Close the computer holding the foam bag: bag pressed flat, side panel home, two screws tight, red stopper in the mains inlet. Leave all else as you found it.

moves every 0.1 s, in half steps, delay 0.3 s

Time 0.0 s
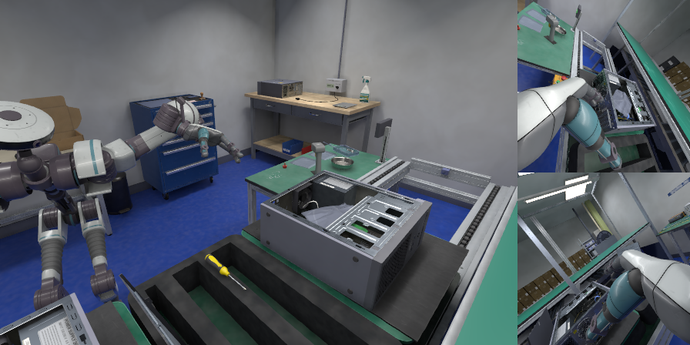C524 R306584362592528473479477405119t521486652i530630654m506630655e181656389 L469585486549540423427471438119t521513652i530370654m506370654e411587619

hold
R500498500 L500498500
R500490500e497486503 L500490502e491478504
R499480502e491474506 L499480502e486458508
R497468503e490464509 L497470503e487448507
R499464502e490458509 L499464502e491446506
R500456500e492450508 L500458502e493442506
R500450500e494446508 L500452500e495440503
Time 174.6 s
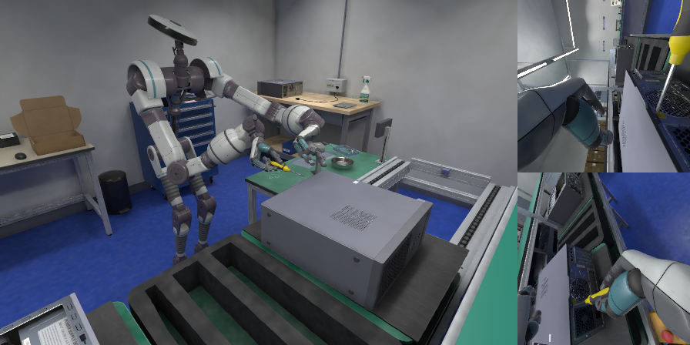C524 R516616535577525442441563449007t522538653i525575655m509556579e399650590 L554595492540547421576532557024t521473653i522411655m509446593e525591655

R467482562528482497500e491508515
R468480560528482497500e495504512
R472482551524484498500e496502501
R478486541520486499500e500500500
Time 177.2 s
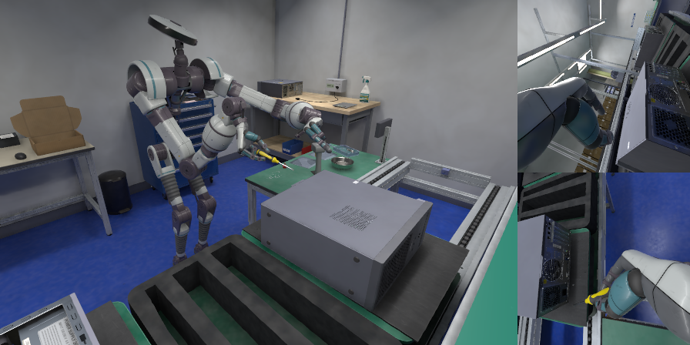C524 R506610545582557491446570453007t523538653i525575655m509556579e416646610 L569593529546550427542560568024t521473653i522411655m509446593e534596693

R508494461496488517500e553460513 L511532528488474526500e388648465
R509498463496486517500e547462504 L511536528489474528500e368646445
R511496462496486517500e542462495 L511536528489472528500e356630432
R510496460496486517500e538462488 L509538529488472526500e347612420
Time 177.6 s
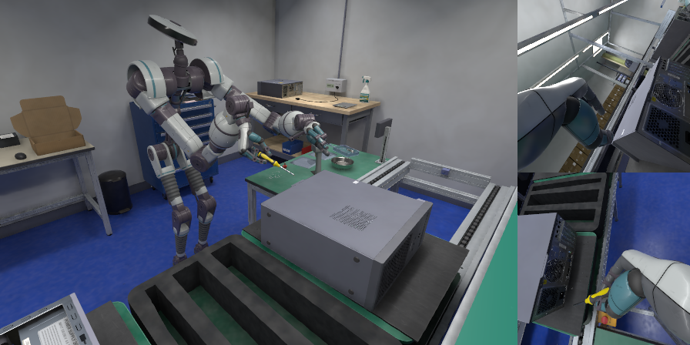C524 R507610538576565497444563447007t523538653i525575655m509556579e428638615 L570598534548553430520571568024t521473653i522411655m509446593e518621692

R512498460497486519500e532464479 L509538529488472526500e348592413
R515500461496486517500e525470471 L509540529491472527500e361568418
R517504463496486517500e515476463 L509540527491472527500e378548428
R521506462496486516500e506482453 L511544518491474523500e390530427
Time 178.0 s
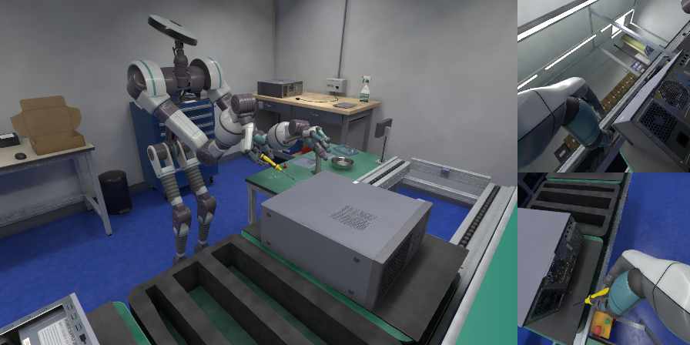C524 R509610530566575505443555439007t523538653i525575655m509556579e437630612 L572605540549557433494578562024t521473653i522411655m509446593e490644678

R525508462496484516500e498486445 L514556498492478518500e412516432
R528514464496484516500e492488438 L516568475495484514500e451504453
R530516463495484514500e489488433 L520574456e486494471
R532514463495482514500e485486427 L521574447e500488469
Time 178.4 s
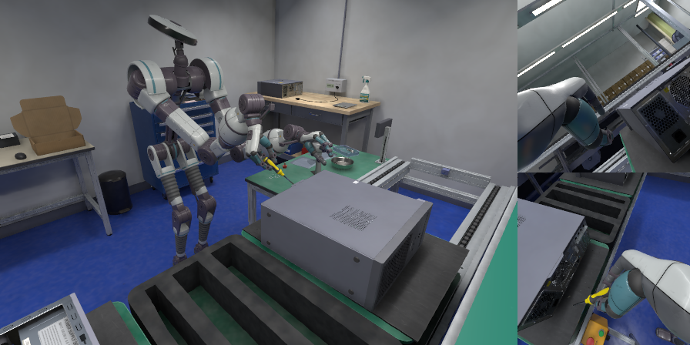C524 R513612522556582510444546432007t523538653i525575655m509556579e439626603 L575614545549560437470579553024t521473653i522411655m509446593e470651665

R532514463495482514500e483482426 L520576443
R528512466495484514500e484480432 L517568446
R522510474497488511500e488480445 L513554455
R518510481498490507500e491486459 L510546466e507488480
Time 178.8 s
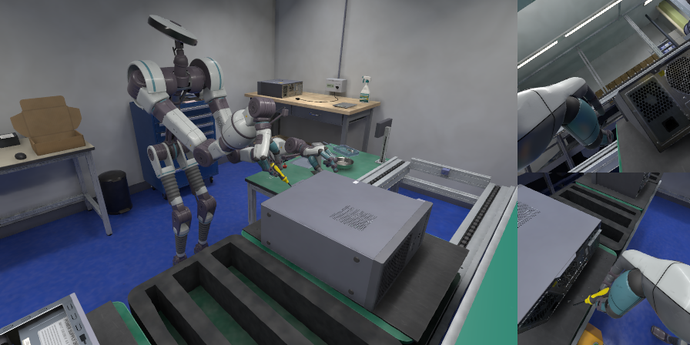C524 R519615515544589513448537423007t523538653i525575655m509556579e436622588 L580630535550561439466579551024t521473653i522411655m509446593e469649660

R513504486499492504500e492488469 L508532475
R506504490e493492479 L504520484
R503500495500498500500e496498491
Re498502499
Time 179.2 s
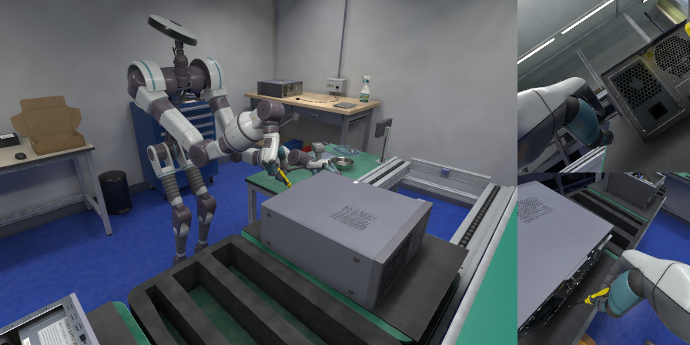C524 R523617510536592515451532419007t523538653i525575655m509556579e434619578 L583639527550561439466579551024t521473653i522411655m509446593e472646656

hold
hold
hold
L500502498
